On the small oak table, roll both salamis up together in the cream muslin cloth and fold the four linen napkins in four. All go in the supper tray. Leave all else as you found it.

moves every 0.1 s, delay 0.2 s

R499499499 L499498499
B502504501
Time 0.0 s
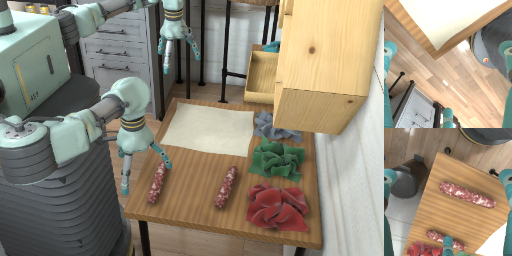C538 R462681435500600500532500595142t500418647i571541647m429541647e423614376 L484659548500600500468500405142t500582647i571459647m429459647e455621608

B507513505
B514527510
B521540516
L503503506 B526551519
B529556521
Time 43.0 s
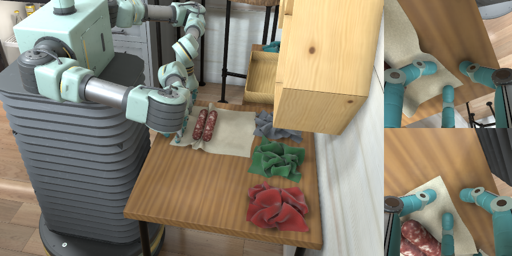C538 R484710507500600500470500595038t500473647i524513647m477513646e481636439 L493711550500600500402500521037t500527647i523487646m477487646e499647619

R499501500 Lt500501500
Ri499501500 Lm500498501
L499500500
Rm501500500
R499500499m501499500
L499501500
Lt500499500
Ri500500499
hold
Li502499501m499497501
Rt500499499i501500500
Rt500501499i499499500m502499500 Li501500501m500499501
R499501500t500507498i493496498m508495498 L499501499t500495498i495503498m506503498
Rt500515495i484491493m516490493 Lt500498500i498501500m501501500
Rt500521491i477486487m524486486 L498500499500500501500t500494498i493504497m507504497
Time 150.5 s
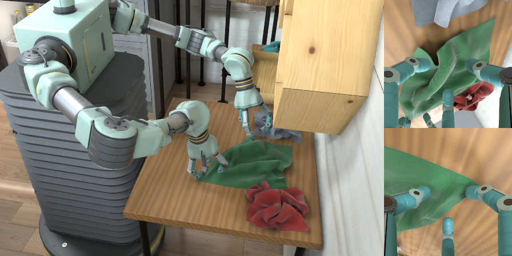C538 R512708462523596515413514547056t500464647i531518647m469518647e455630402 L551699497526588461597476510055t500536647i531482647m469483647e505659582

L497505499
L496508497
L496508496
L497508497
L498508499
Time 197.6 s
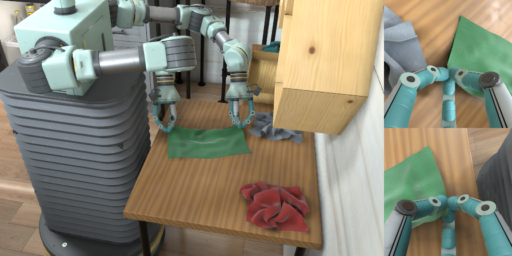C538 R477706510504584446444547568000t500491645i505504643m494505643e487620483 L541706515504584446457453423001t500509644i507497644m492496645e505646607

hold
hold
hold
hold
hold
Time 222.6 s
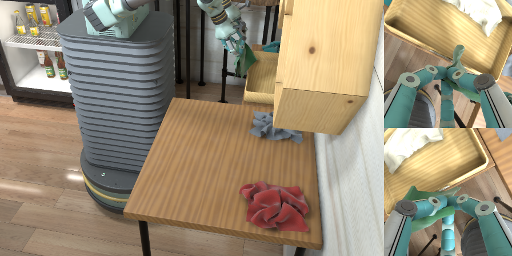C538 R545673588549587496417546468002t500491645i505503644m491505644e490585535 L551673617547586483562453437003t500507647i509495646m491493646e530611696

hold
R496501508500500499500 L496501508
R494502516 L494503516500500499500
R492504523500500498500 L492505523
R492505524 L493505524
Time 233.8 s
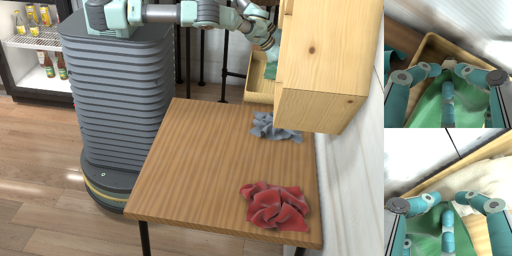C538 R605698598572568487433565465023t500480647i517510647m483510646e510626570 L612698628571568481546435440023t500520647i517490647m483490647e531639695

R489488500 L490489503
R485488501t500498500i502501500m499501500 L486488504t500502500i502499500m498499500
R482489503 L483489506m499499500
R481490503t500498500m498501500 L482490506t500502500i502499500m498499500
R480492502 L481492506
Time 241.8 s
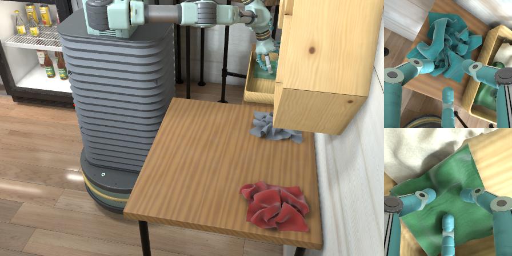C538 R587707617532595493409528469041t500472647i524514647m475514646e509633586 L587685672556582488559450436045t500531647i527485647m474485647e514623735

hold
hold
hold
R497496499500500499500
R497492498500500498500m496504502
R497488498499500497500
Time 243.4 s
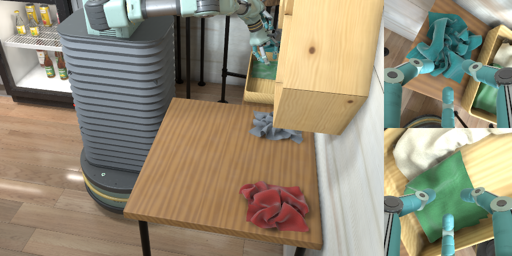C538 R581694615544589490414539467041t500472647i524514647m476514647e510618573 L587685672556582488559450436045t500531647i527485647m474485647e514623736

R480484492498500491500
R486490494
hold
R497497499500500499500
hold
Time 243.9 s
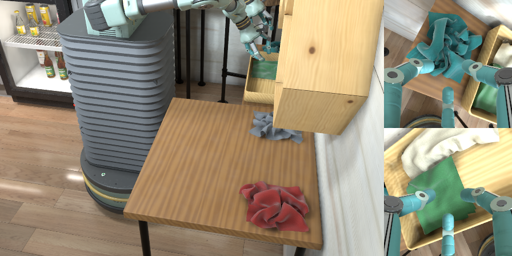C538 R574688612556582488420549466041t500472647i524514647m476514647e507607566 L587685672556582488559450436045t500530647i527485647m474485647e514623736

hold
hold
R494496495502498501500 L501500496502503499500t500499500i499500500m501501500
R489494490505496502500 L503502492504506499500
R484491483507493502500 L505504488506509499500t500495499i494503498m506503498
R482490479509492503500 L506505486508511498500t500496500i496502500m503502500
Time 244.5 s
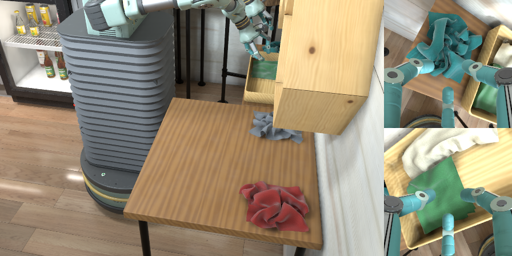C538 R574688612556582488420550466041t500472647i524514647m476514647e507607566 L587685672556582487558450436045t500530647i526485647m474485647e514623735

R479489477510490503500 L507507485509512498500t500497499i496503499m504502499
R476488476511489503500 L508509485509512498500t500494498i492505497m508504497
R473487474512487503500 L508510485509512498500t500499500i499501500m501500500
R472487471512487503500 L508510485508512498500t500496499i495503499m504502499
R470488468513486503500e470505435 L508511485508512498500t500500501i501499502m499500502
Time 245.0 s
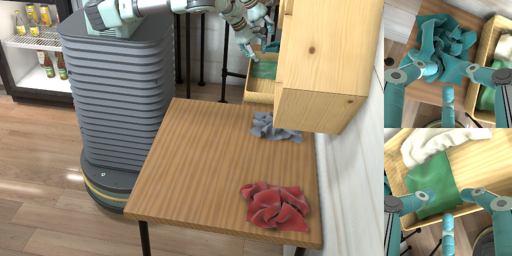C538 R568685606554584503422551463041t500472647i524514647m476514647e503604547 L590687667556582488548456424035t500526646i522487646m478487646e518623730

R469489467514485503500e466507437 L507511486507511498500t500499500i498501500m501501500
R467489466515485502500 L506512488507510498500t500495499i494504498m506504498
R467489466515484502500 L505512489506508498500t500499500i499501500m501501500
R466490465515485501500 L505512491505507499500t500495499i494504498m506504498
R467490465515485501500 L504513492504506499500t500502501i504497502m497498502
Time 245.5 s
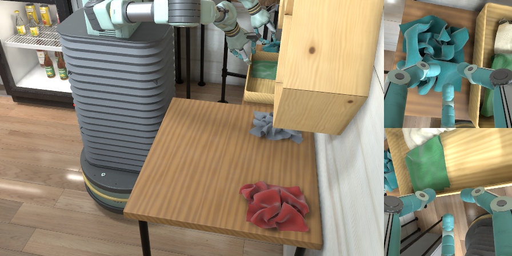C538 R554680593547583530429556458041t500472647i524514647m476514647e490606521 L594693661556582488532465412026t500522646i517490646m482490645e522624724

R467491466515485500500 L503513493503505499500
R469492467514485500500 L503513494503504499500i505497502
R470493469513486500500 L502511495502503499500t500501501
R472494471512488500500 L501511497502502500500
R475495475511489499500 L501510498501502500500
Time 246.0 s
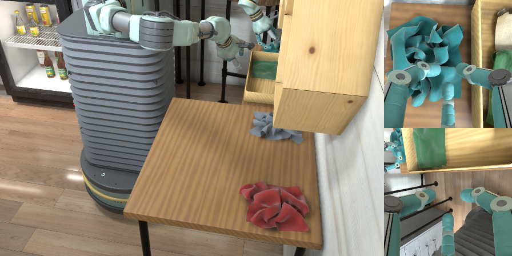C538 R541676580537574556437564456041t500472647i524514647m476514647e470614499 L596699657556582488524470408026t500522646i518489646m482490646e524627719

R478495479510491498500 L500508498
R485496486507493498500 L500505499
hold
hold
R499499501
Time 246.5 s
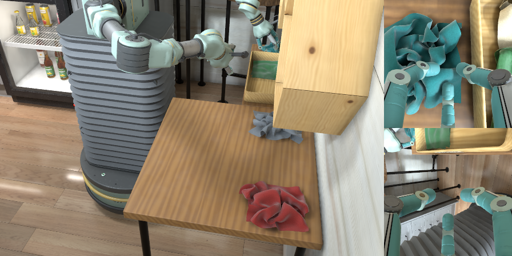C538 R531674570529564571445572458041t500472647i524514647m476514647e456624490 L596703656556582488522471407027t500522647i519489647m481489646e525630717

hold
hold
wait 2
R499500502
R500500502
hold
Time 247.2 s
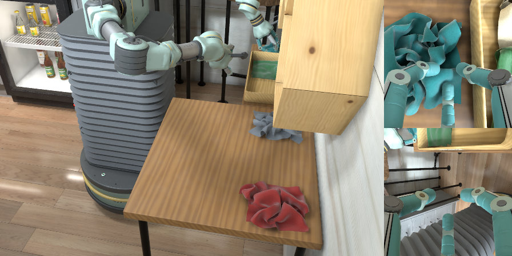C538 R530674570528563572446573458041t500472647i524514647m476514647e455625490 L596703656556582488522471407027t500522647i519489647m481489646e525630717

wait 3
L499500500
L499501500
L499503500
L499504500
L499505501
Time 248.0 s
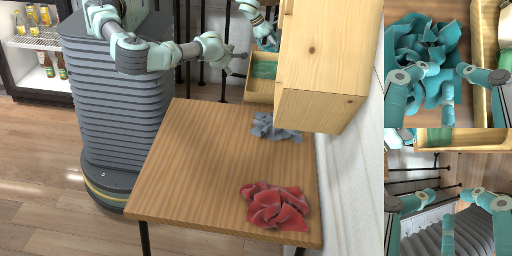C538 R531675570528563572446573458041t500472647i524514647m476514647e455625490 L597704656556582488522471407027t500522647i519489647m481489646e525630717

L499505501
L499505500
L499505500
L499505500
L499505501
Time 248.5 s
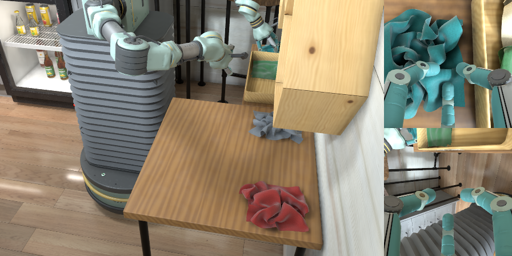C538 R531675570528563572446573458041t500472647i524514647m476514647e455625490 L597706656556582488522471407027t500522647i519489647m481489646e525632717

hold
L499501500
L499500500
hold
hold
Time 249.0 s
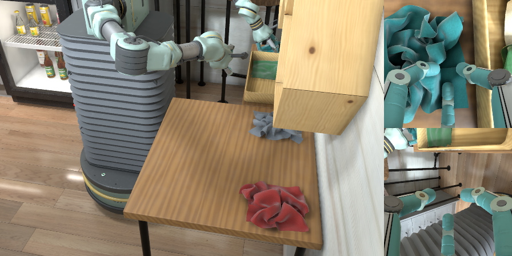C538 R531674570528563572446573458041t500472647i524514647m476514647e455625490 L597708656556582488522471407027t500522647i519489647m482489646e525633717

Lm498500501
hold
Lm498499501
L499499501501500501500
L500499501501500504500m497499501
L501500500502500508500
L502500500502500510500m497498501
L499500500502500509500e506491486
L495499502501500506500
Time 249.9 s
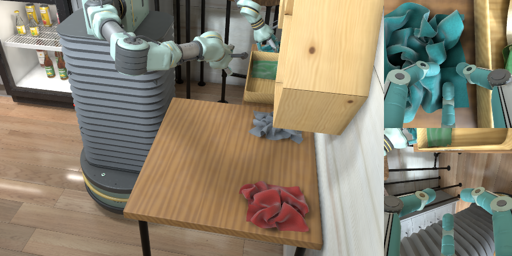C538 R531675570528563572446573458041t500472647i524514647m476514647e455625490 L597709656552585489523474406027t500522647i519489647m482490646e526632715

L491499504501500504500m496497502
L488499505500500503500
L487499505
L487500506500500502500
L487500505501500502500
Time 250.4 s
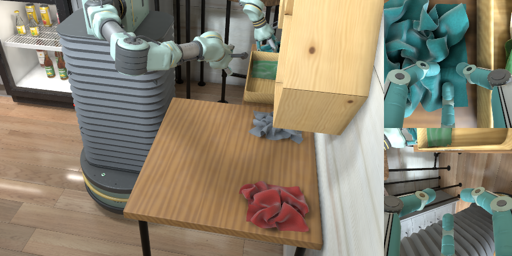C538 R531674570528563572446573458041t500472647i524514647m476514647e455625490 L594709657544589490525477406027t500522647i519489647m482489646e527629713

L487500505501500503500m496498501
L487500505
L488499505
L488499505m496497502
L489499505
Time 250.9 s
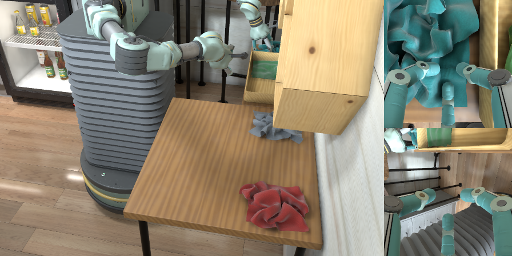C538 R531675570528563572446573458041t500472647i524514647m476514647e455625490 L589709659542590491526479406027t500522647i519489647m482490646e526628716

L489500504m496497502
L489500505
L489500505
L488500505
L488500504
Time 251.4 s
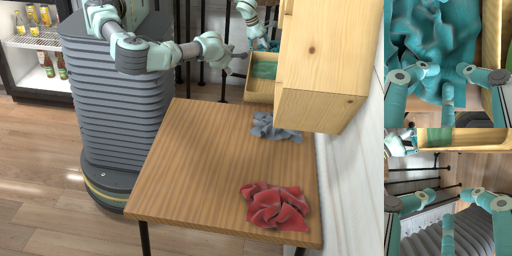C538 R531675570528563572446573458041t500472647i524514647m476514647e455625490 L585709661542591491526479406027t500522647i519489647m481489646e524628720

L488499504m495497502
L489499505
L489499505
L489500505
L489500504
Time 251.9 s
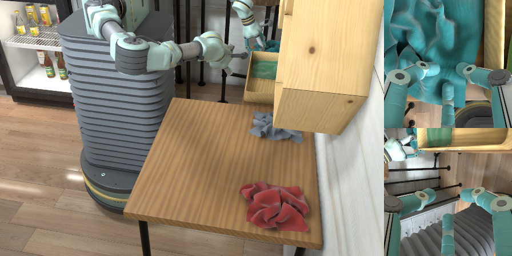C538 R531675570528563572446573458041t500472647i524514647m476514647e455625490 L581709663541591491526479406028t500522647i519489647m481489647e522627723

L490500504
hold
hold
hold
hold
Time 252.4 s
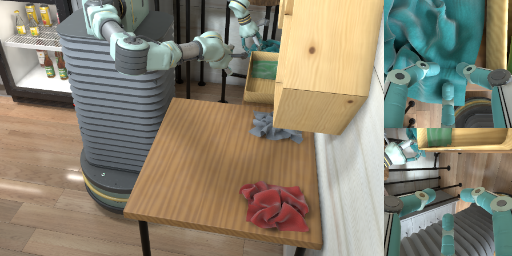C538 R531674570528563572446573458041t500472647i524514647m476514647e455625490 L577709664541591491526479406028t500522647i519489647m481489647e521627726

hold
L498497500500502499500
L496494500500504498500
L495492500499506497500
L495491499499506497500
L495491499499506497500m501500499
L495491499499507497500m503502499
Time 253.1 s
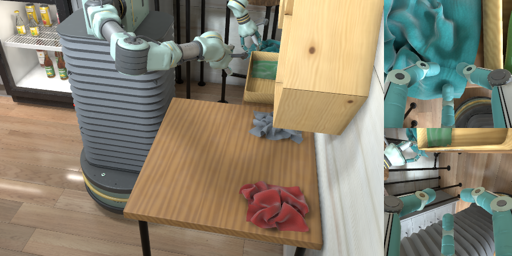C538 R531675570528563572446573458041t500472647i524514647m476514647e455625490 L576707664543590489521478405030t500522647i519489647m477487648e520627727

L492494500499507496500m504502499
L489497501498507495500m503502499
L486499500498506494500
L485500501497506493500
L486499501497506493500
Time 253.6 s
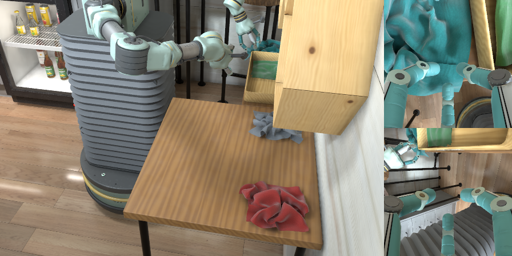C538 R531674570528563572446573458041t500472647i524514647m476514647e455625490 L574705664546587483511476404028t500522647i519489647m481489647e517626731

L486500501497507493500
L486500501497507494500
L485500501497507494500
L485499501497506494500
L486500501497506494500
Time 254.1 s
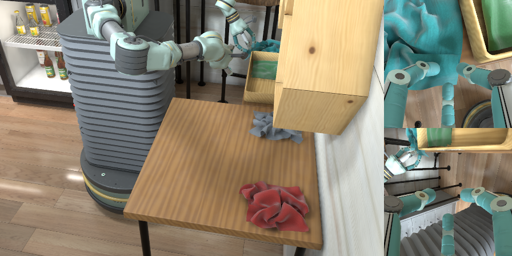C538 R531674570528563572446573458041t500472647i524514647m476514647e455625490 L569706664552582476501472404028t500522647i519489647m481489647e513630738

L488504500497506494500
L491508500497505494500
L492511498497505495500e489524508
L493511499497504495500e482538511
L494511497497505495500e476552511
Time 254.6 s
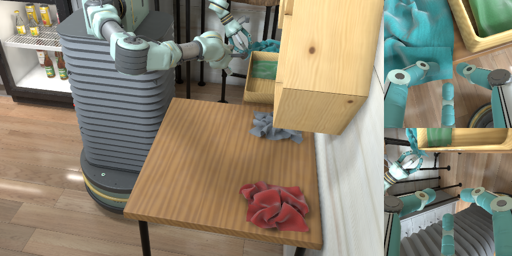C538 R531674570528563572446573458041t500472647i524514647m476514647e456625490 L564707664556576468490468406028t500522647i519489647m481489647e508633743

L495510501497504495500e470557511
L498508503498503496500e475546507
L503505503e486530501
L508502500
L511500496
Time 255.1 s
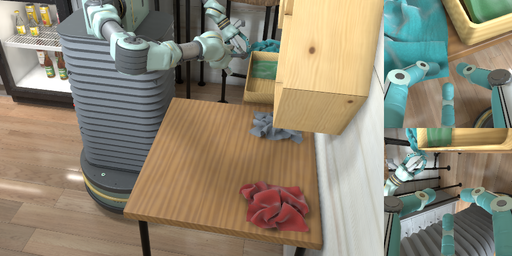C538 R531675571528563572446573458041t500472647i524514647m476514647e456625490 L562711663558572462482465408028t500522647i519489647m481489647e498651747

L511499495
L511499496
L510499497
L510500496
L508500497
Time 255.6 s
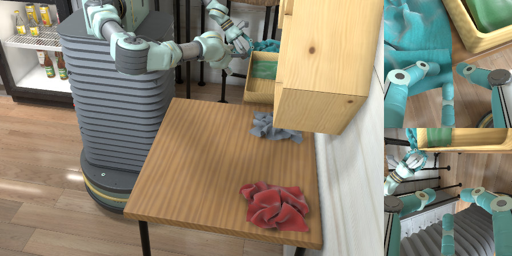C538 R531675570528563572446573458041t500472647i524514647m476514647e456625490 L566712662559571461482465408028t500522647i519489647m481489647e499655746

hold
L502499500
hold
hold
hold
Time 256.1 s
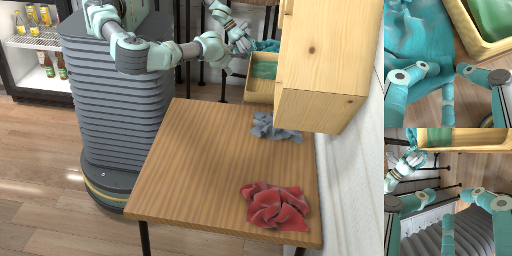C538 R531674570528563572446573458041t500472647i524514647m476514647e456625490 L570713661559571461482465408028t500522647i519489647m481489647e500656744

hold
L498498501t500502500i501499500m499499500
L498498502t500503500i503498500m497499500
L497499504
L497499505t500503500i503498500m497498500
L498499505t500503500i503499500m498498500
L499499504t500504500i503498500m497498500
L500500503
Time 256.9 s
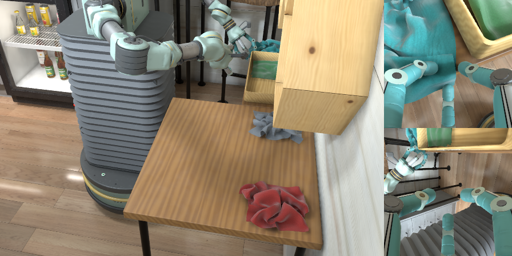C538 R531674570528563572446573458041t500472647i524514647m476514647e456625490 L569713662559571461482465408034t500525647i522487647m478488647e500655745

L500500503t500503500i503498500m497498500
L500500503t500503500i503498500m497498500
L500499504t500503500i503498500m497498500
L500500504t500503500i503498500m497498500
L500500504t500503500i503498500m497498500
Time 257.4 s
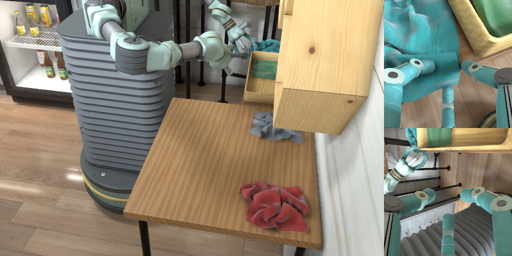C538 R531675570528563572446573458041t500472647i524514647m476514647e456625490 L569713664559571461482465408044t500530647i526485647m474485647e499655745

L500500503t500503500i503498500m497498500
L500499503t500503500i503498500m497499500
L500499503t500504500i503498500m497498500
L500499504
Lm498499500
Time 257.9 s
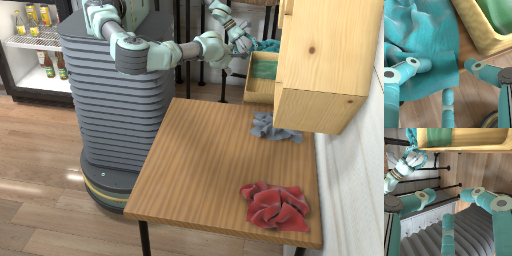C538 R531674571528563572446573458041t500472647i524514647m476514647e456625490 L570713665559571461482465408053t500535647i530482647m470483647e498655746

hold
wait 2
L500498499t500497499i497502499m503502499
L501496499t500493498i492505498m508505498
L501496498t500499500i499501500m501501500
L502496498t500496499i495503499m505503499
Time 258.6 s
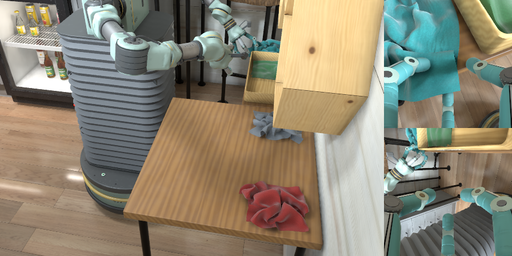C538 R531674571528563572446573458041t500472647i524514647m476514647e456625490 L570713666559571461482465408055t500536646i531482646m469482646e498655746

Lt500499501i499501501m501500501
L501497499t500496501i497502501m503502501
L500497499t500497501i497502501m503502501
Lt500496500i496502500m504502500
L498497499t500494500i495503500m505503500
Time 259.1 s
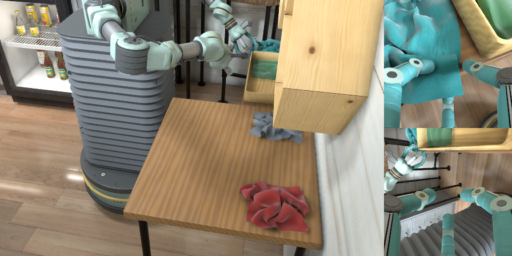C538 R531675570528563572446573458041t500472647i524514647m476514647e456625490 L571713666559571461482465408045t500531647i526485647m474485647e499654746

L497497500i495503500m505503500
L497497500t500495500i496502500m504503500
L497497501t500495500i495503500m505503500
L497497501t500495500m504502500
L496497501t500495500i495503500m505502500
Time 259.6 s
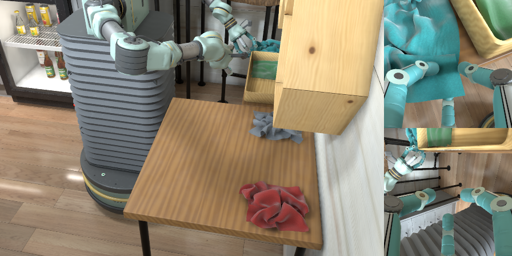C538 R531674571528563572446573458041t500472647i524514647m476514647e456625490 L571712665559571461482465408030t500524647i520489647m480489647e499654746

L496497501t500495500m504502500
L496497501t500497499i495503498m505503498
L497497501t500492497i490506495m510506495
L497497501t500495500i496502500m504503500
L497498501t500497501
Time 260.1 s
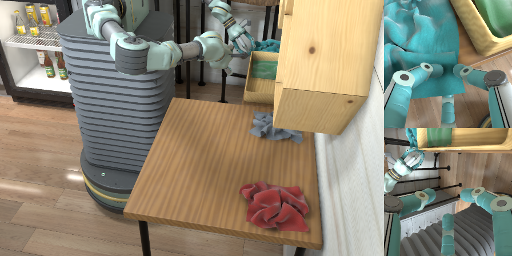C538 R531674571528563572446573458041t500472647i524514647m476514647e456625490 L569711666559571461482465408016t500517646i513492646m486492646e498654747

L497497501t500498502i500500503m500500503
L496497501t500496501i497501501m503501501
Lt500495500i496502500m504502500
Lt500494500i495503500m505503500
Lt500494500i495503500m505503500
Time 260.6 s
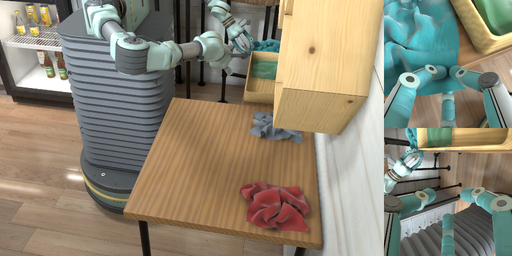C538 R531674571528563572446573458041t500472647i524514647m476514647e456625490 L569711666559571461482465408005t500510647i509495647m491495647e498653747

Lt500493499i495503499m506504499
Lt500492498i493504498m504502498
Lt500493496i493504496m509505495
Lt500488494i486508492m515509491
Lt500484491i481511487m522513486
Lt500483491i480511486m523514485
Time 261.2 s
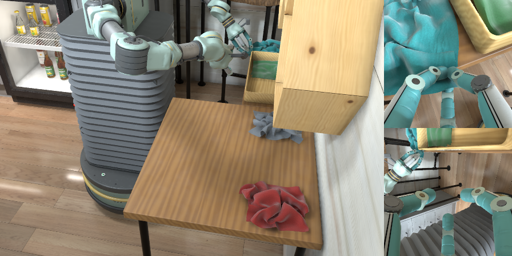C538 R531674571528563572446573458041t500472647i524514647m476514647e456625490 L568711666559571461482465408000t500506648i506497648m491494649e497653748

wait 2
L498495500
L498492499
L498489500500499501500
L498488500
L498487501499498502500
L497486501499498502500
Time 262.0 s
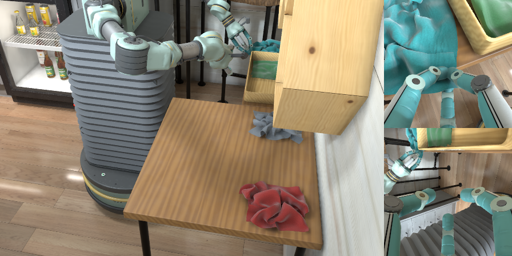C538 R531674571528563572446573458041t500472647i524514647m476514647e456625490 L568709666559571462482465408000t500505648i506497648m492494649e497653748

L497485501499497502500
L497484501499497502500
L497483500499497503500
L497482500498497503500
L496480500498496503500
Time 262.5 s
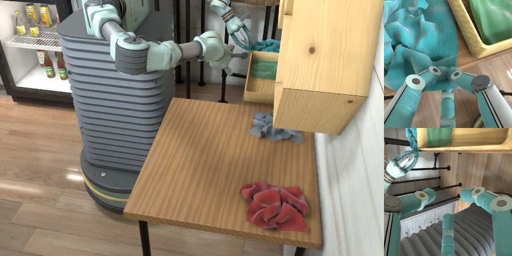C538 R531674571528563572446573458041t500472647i524514647m476514647e456625490 L567703667558572463487463408000t500505648i506497648m492494649e498650748

L496478501498495504500
L495477501498494505500
L495475501497493506500e505486500
L494474501497492506500
L494472502496491507500
